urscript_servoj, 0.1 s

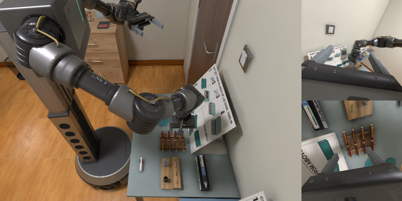R joints 64 32 -89 70 -70 -16 43, 544 -296 109, 0 0 -100, -99 13 0, 85. L joints 32 38 -40 143 -29 -34 -108, 440 41 493, 54 -84 -7, -84 -54 6, 110. Torso joints 938. Camera 374 -772 923, 4 66 -75, 99 -10 -3
servoj([1.1229, 0.5552, -1.5616, 1.2280, -1.2206, -0.2744, 0.7490]) # right
rq_move(59) # right
servoj([0.5642, 0.6657, -0.6961, 2.4950, -0.5087, -0.5866, -1.8820]) # left
rq_move(0) # left
set_torso([0.938])

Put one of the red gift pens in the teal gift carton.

servoj([1.0961, 0.4859, -1.5884, 1.0495, -1.1468, -0.2373, 0.6342]) # right
rq_move(152) # right
servoj([0.5644, 0.6654, -0.6964, 2.4972, -0.5089, -0.5882, -1.8815]) # left
